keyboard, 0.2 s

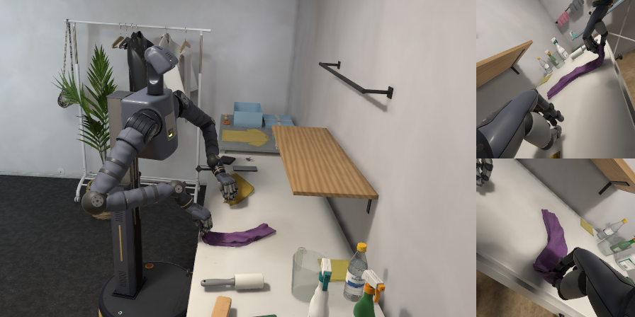R -100 888 1487, 2 100 0, 100 -2 0, 0, tips 13 48 120, 21 58 126, 4 58 124, -13 53 122, -27 54 109. L 1 884 1782, 21 92 -33, -50 39 78, 2, tips 10 -33 122, 23 -50 126, 4 -50 126, -13 -51 122, -28 -53 109. Base. Camera 1042, 2 35 94, 100 -6 0

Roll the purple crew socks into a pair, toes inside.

R> d5 j7 L> x2 thumb 4 -26 -12 index -3 15 -8 middle 1 8 -4
